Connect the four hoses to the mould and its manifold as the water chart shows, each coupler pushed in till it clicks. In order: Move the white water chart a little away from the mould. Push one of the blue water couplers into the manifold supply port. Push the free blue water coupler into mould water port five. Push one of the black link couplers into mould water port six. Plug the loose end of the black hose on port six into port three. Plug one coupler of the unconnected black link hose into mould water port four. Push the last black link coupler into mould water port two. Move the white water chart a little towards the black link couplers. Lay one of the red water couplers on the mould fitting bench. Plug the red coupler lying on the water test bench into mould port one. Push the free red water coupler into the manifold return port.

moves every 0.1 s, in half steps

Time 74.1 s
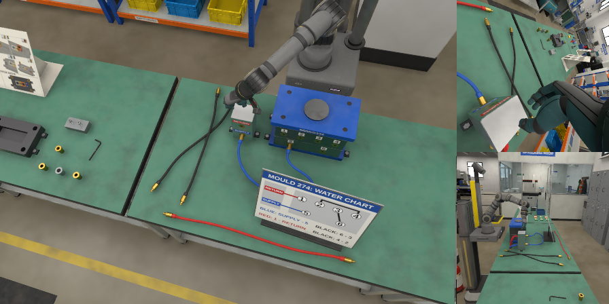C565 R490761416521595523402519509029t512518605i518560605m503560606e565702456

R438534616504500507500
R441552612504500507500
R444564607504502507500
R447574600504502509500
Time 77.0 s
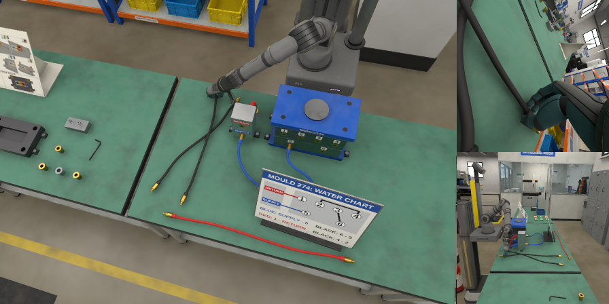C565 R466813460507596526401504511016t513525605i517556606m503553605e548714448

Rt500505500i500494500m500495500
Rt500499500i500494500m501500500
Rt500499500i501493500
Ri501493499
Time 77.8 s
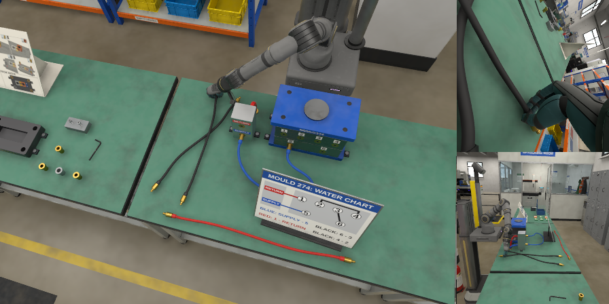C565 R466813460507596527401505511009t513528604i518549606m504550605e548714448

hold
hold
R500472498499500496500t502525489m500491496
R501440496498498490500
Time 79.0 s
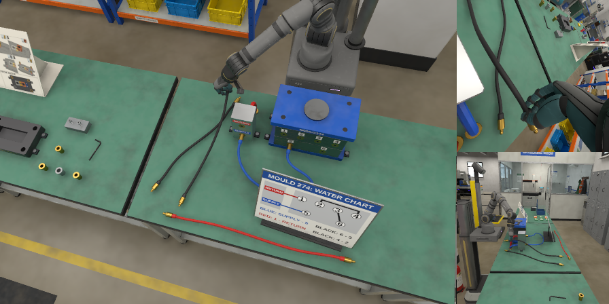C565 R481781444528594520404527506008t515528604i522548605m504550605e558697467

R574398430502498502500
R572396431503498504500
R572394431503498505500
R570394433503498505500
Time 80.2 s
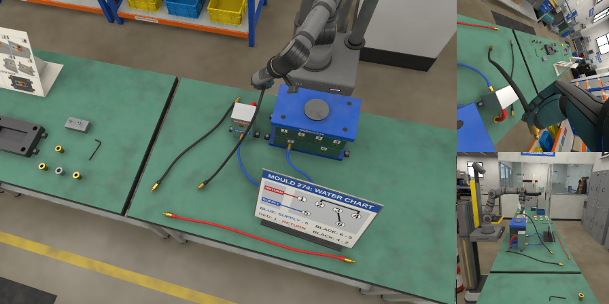C565 R516730412515596525401514503008t513529604i514550606m503549605e570694471

R580476409503498504500
R575520406
R567560407501498496500
R560584411501498496500
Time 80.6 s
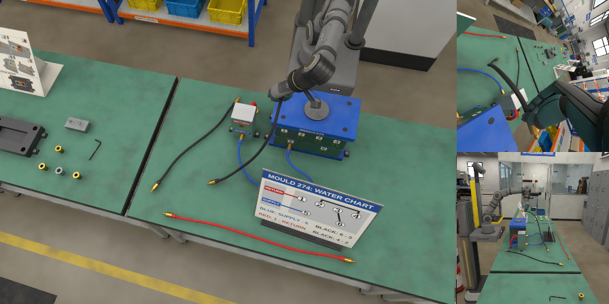C565 R528730397513596526401513502008t513529604i514550606m503549605e572699459

R555596416501498494500
R553602420501498494500
R553604426500498492500
R553606430498498490500
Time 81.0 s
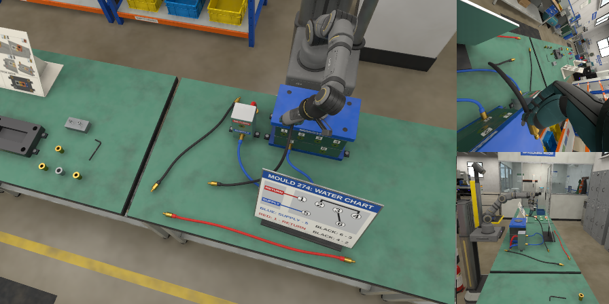C565 R538746383516595528401516501008t513529604i514550606m503549605e574707448

R555608436498500488500
R555612440498500488500
R557614446497500486500
R557616456497498486500
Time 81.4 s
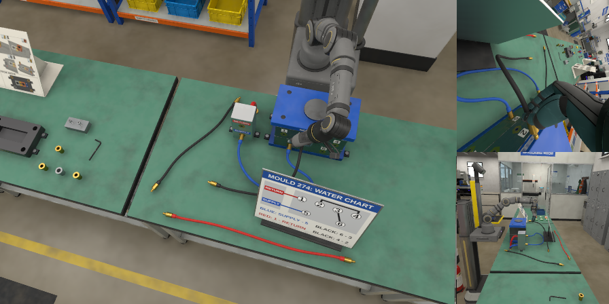C565 R547765373522594527403522501008t513529604i514550606m503549605e575716440

R558618472497500484500
R558620486497500484500
R557622491497502486500
R556620487497500486500
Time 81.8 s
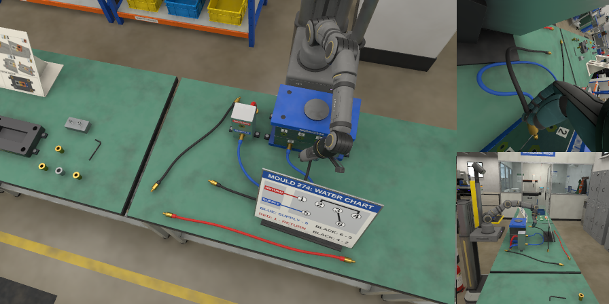C565 R557785369530592526405530501008t513529604i514550606m503549605e578722436

R551610480498500488500
R544594473498500488500
R528562478
hold
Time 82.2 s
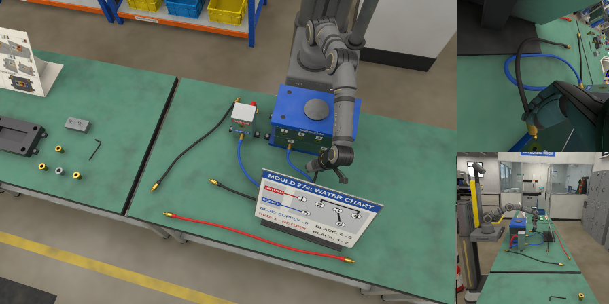C565 R565801365535590526407536500008t514529604i514550605m503549605e579731432

hold
hold
hold
R498498502496496493500
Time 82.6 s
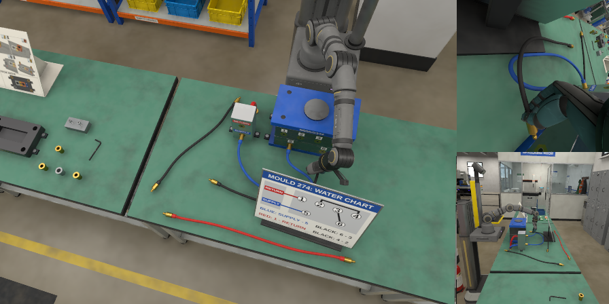C565 R566802365536590525407537500008t514529604i514550605m503549605e579732432

R499498504491492487500
R499498506489488484500
R500500508489488484500
R501500516491492487500
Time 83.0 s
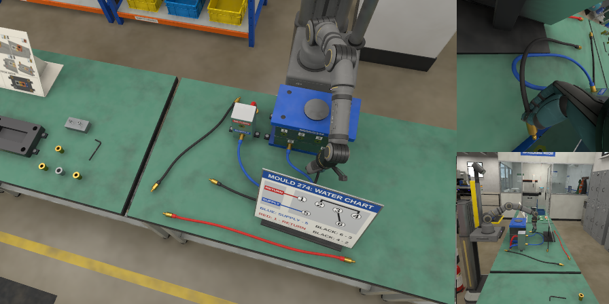C565 R566802365542588522411544492008t514529604i514550605m503549605e577726434

R503500526
R506498531
R508498531
R505498527
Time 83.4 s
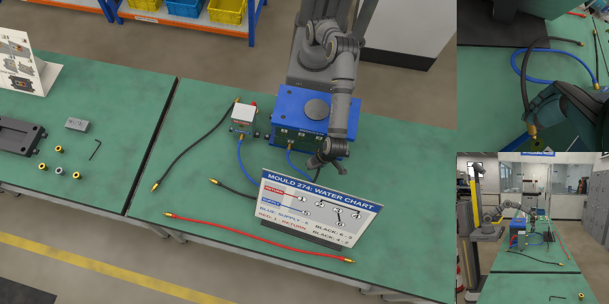C565 R568802370544587521412546491008t514529604i514550605m503549605e578720437

R505498524
R504498520
R503498516
hold
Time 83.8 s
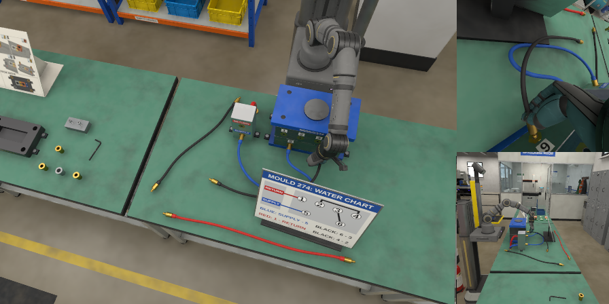C565 R568802373543588521412546491008t514529604i514550605m503549605e578717440

hold
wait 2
R502500508t503532484i503477489m501489495
R503500514t503533483i503476489
R506500519t503533482
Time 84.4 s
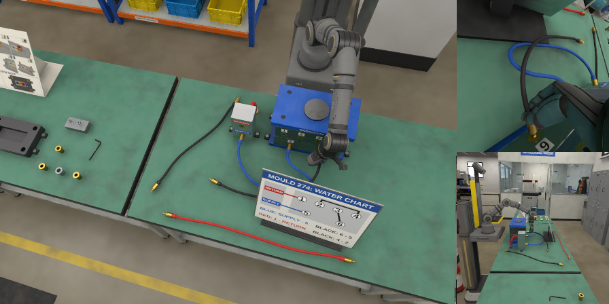C565 R568802374543588521412546491007t515530604i516550606m503549605e579716440

R506500521
R506500521
R506500521
R507500523
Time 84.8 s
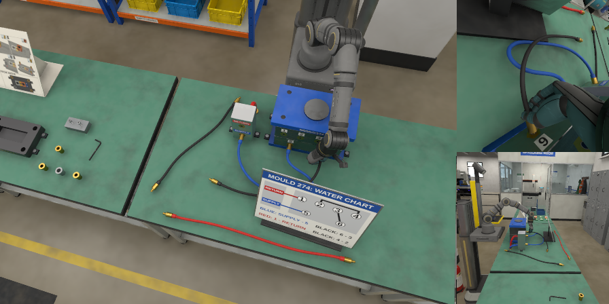C565 R569802375543588521412546491007t516530604i517551606m504549605e579714442

R507502525
R506500521
hold
hold
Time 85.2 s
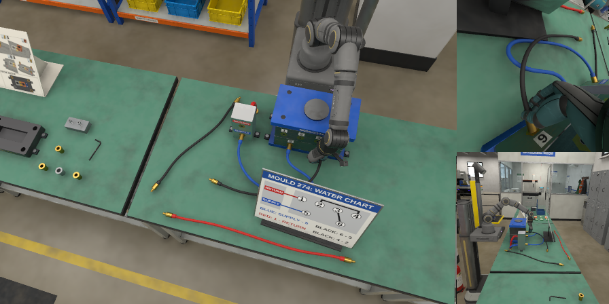C565 R569802376543588520412546490007t516530604i517551606m504549605e579713443

hold
R501502506
R499500494
R498500492
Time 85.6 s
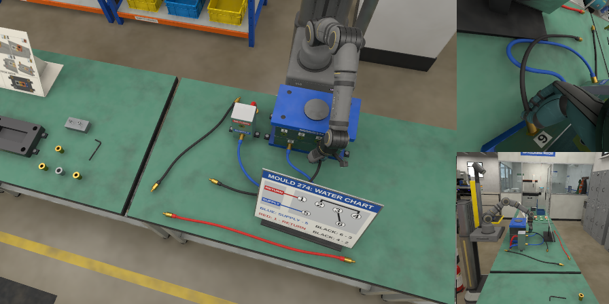C565 R569802376543588521412546491007t516530604i517551606m504549605e579714442

hold
Rt502533482i500475487m500488494
hold
R500500498500500500500
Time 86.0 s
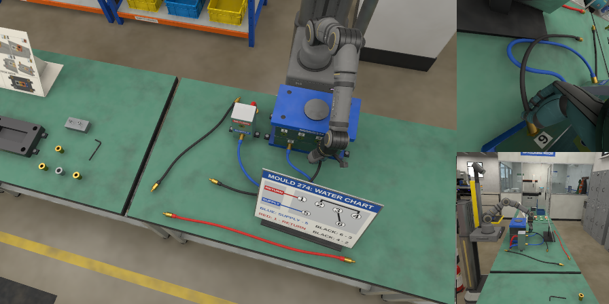C565 R569803376543587522412546491006t516530604i517550606m502549605e579715441

hold
Rt501529485i499478490m502490496
Rt499516494i500488495m501496498
Rt497499499i500501499m500504500
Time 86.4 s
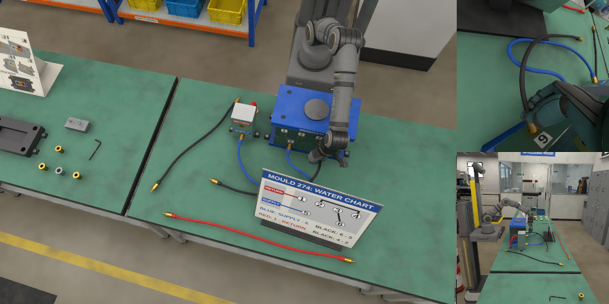C565 R569803376543587522412546491008t516530604i518551606m503550605e579715441

Rt496493500i499506499m500507500
R497498496t496492500m501507500
Rt497492500i500504499
Rt499497500i500502500m500502500
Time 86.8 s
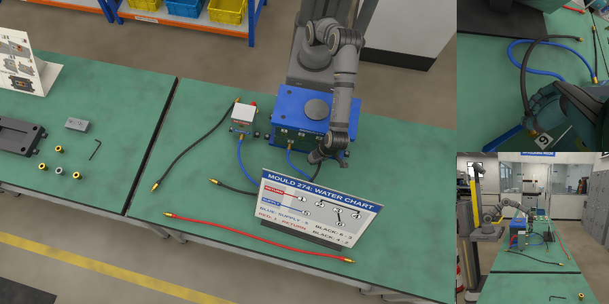C565 R569803375543587522412546491022t512522604i517556605m504557605e579715441

Ri500500501
Rt500501500m500499500
Ri500499500
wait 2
R487474494t500496500i500505500m500505500
R473448487500498500500
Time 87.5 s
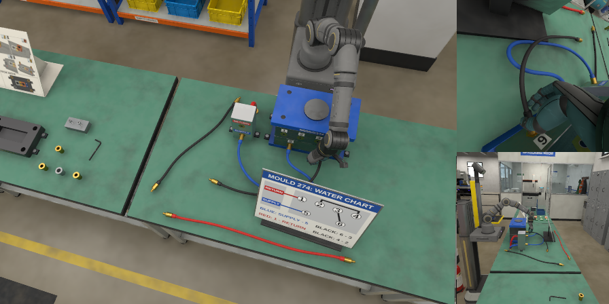C565 R568801375543587522412546491025t512520604i517558605m504558605e579715441

R455432480498492502500
R443434479497484505500
R420456475494472509500
R397478474493462514500
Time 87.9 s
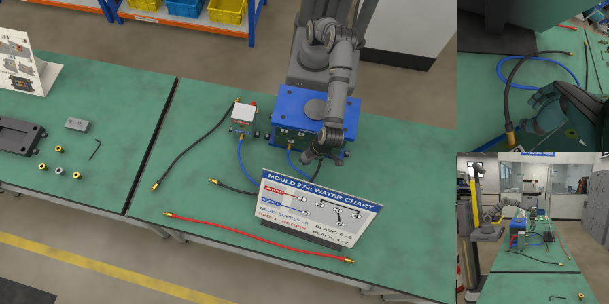C565 R558791371538589524412543481030t512518604i517561605m503561605e576714442

R378500471491456516500
R370510471489454516500
R368512473487454517500
R370508473485454517500
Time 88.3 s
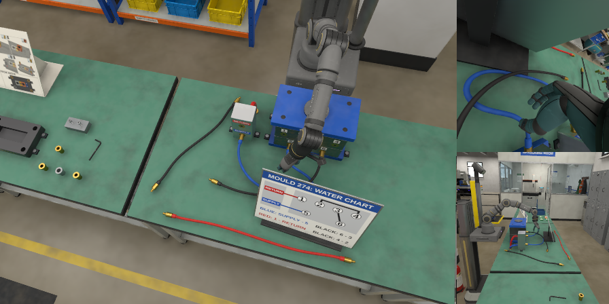C565 R537793367523594526417533456030t512518604i517561605m503561605e569716440

R376506474485454519500
R383502474485456519500
R391500475485456519500
R400498477485456519500
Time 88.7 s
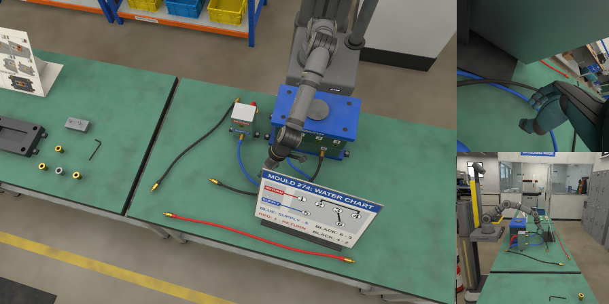C565 R517793362507597523428521434030t512518604i517561605m503561605e561718440

R408498478486454521500
R414496478486456521500
R423500481486456521500
R427502482486456521500
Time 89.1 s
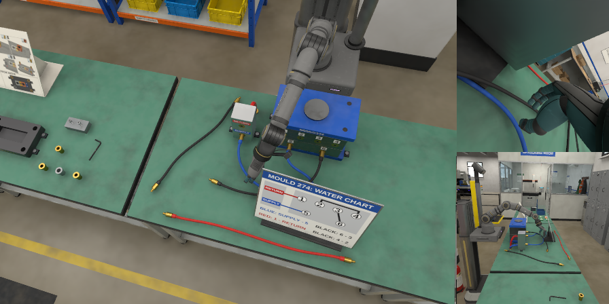C565 R503793358490598515446508416030t512518604i517561605m503561605e554720441

R433506483486456523500
R436508484486456523500
R440512485488456523500
R446512486490458522500
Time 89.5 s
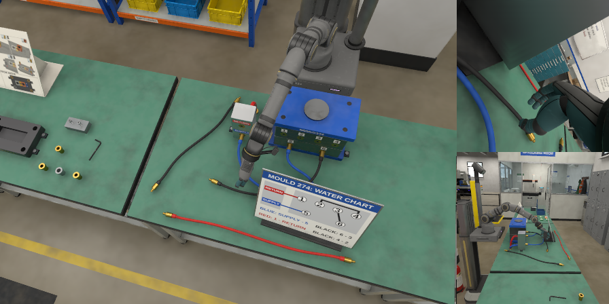C565 R492795355475597504468496405030t512518604i517561605m503561605e546722443

R462508491493470516500
hold
hold
hold
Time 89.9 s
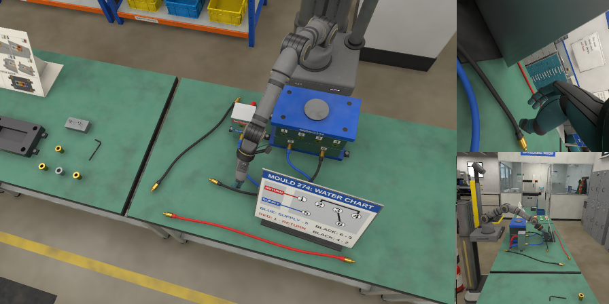C565 R488795354470595499478492403030t512518604i517561605m503561605e541724445

R500500500498500500500
hold
hold
hold
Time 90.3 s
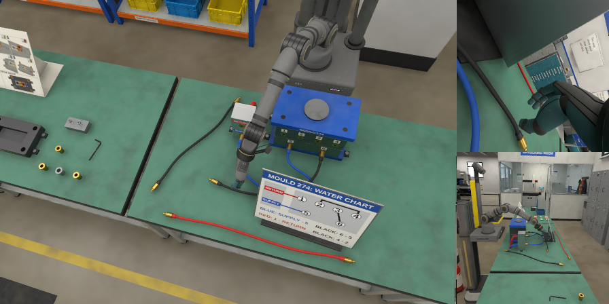C565 R488795354469595499478492403030t512518604i517561605m503561605e541724445

B500496499
B500484496
R496500501 B499472493
B499469493
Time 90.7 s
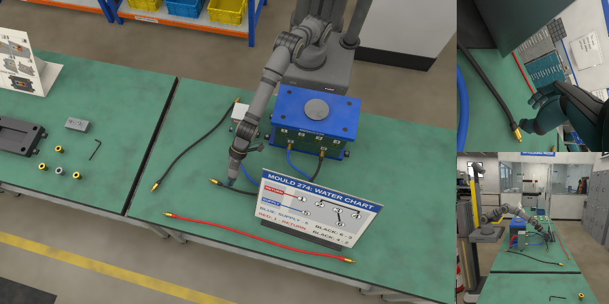C565 R479796358469595499477492403030t512518604i517561605m503561605e535724447

B500478495
hold
hold
hold
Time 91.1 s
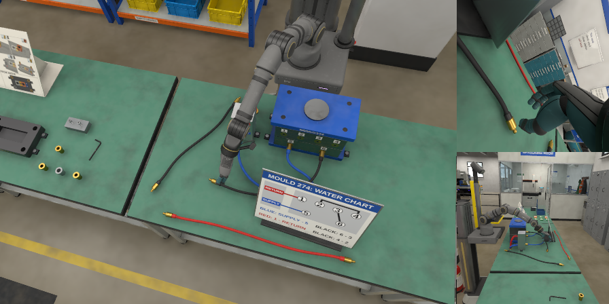C565 R475795359469595499476492403030t512518604i517561605m503561605e529724449

hold
hold
hold
hold
R497528495500498500500
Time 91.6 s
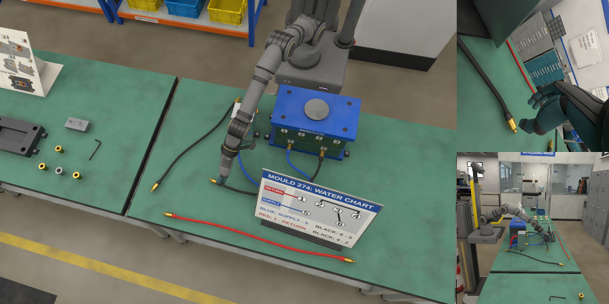C565 R474796359469595499476492403030t512518604i517561605m503561605e529724449

R494556489500496500500
R487582488
R483586489500496500500
R482572494
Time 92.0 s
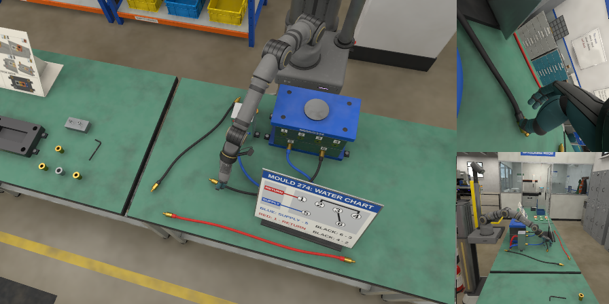C565 R472808357470595499478492403030t512518604i517561605m503561605e526732446

R485554497
R492532500
hold
hold
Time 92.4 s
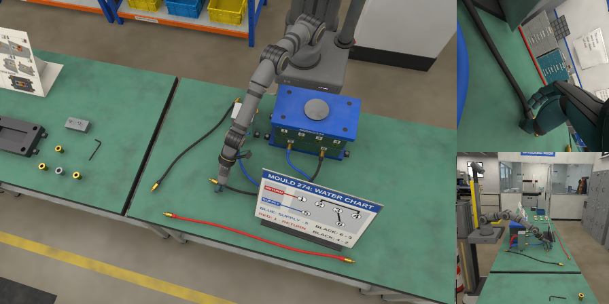C565 R471813357470595498479492403030t512518604i517561605m503561605e524737445

Rt501502501i500497500m500498501
Rt501504501i500495500m500496501
Ri500495500m500495500
Rt501505500i500495500m500494500
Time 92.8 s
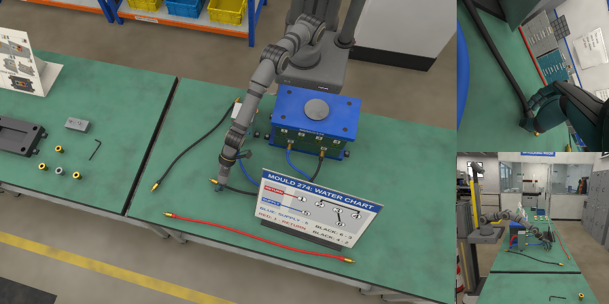C565 R471813357469595499479492403023t512520605i517556605m504557606e524737445

Rt501506500i500495500m500494500
Rt501506500i500495500m500494500
Rt501506500i500494500m500494500
Rt501507500i500494500m500494500
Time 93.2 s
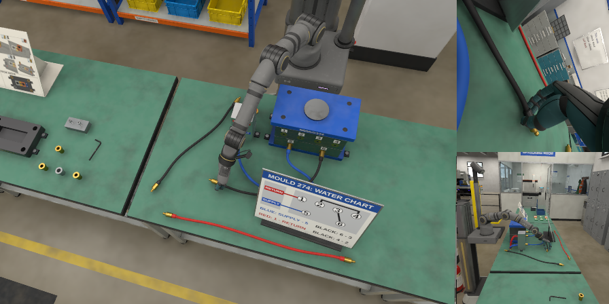C565 R471813357469595499479492403014t511524605i517551606m504550606e524737445

Rt502502499i500499499m500494499
Rt502512497i500494498m500497498
Rt503521492i499489495m500495496
Rt504528489i499484494m500493496
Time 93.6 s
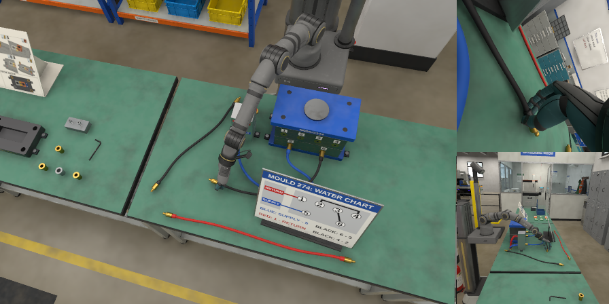C565 R471813357469595499479492403010t511526605i517549605m503549605e524737445

Ri499484493m501492496
hold
hold
R506474501502502500500
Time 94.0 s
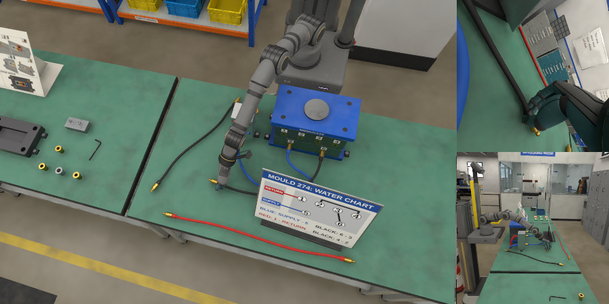C565 R471813357469595499479492403010t511526604i517549605m504549605e524737445

R517448504505504497500
R536424506513512493500t504523491i500486494m500493497
R558420514522522489500t504519494i500488496m499494498
R576416518526530486500t504521492i500487495m500493497
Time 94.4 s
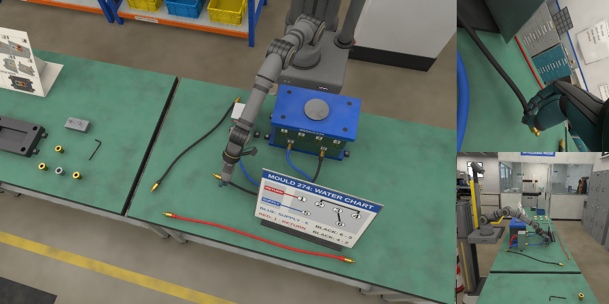C565 R477802359474596508472500404010t511526605i517550606m503549605e529730445

R591414523525536484500t504524491i500485494m500492497
R598410526523538485500t504526490i500483493m501491496
R602412527521540483500m500491496
R604418524519540484500
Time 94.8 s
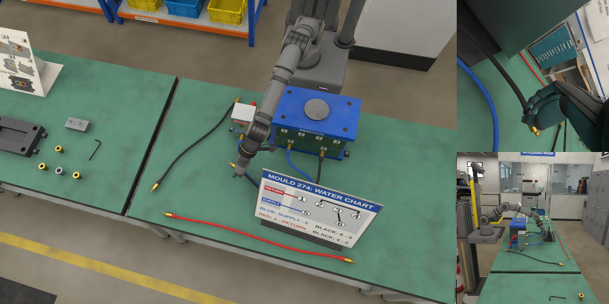C565 R494788363486596524453515413009t512527605i519549605m504548605e541720444

R607428522519540484500t504526489
R602444517515542486500
R595458514512544487500
R590472509508546490500
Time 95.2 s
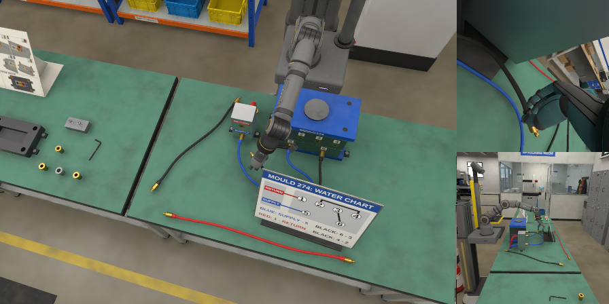C565 R510779366500594533436525428009t512527605i519549605m503548605e550716444

R586480508507548492500
R587490504505548495500t502520493i498487495m501493497
R586494502503548495500t502521493
R588500501502548498500t502520493
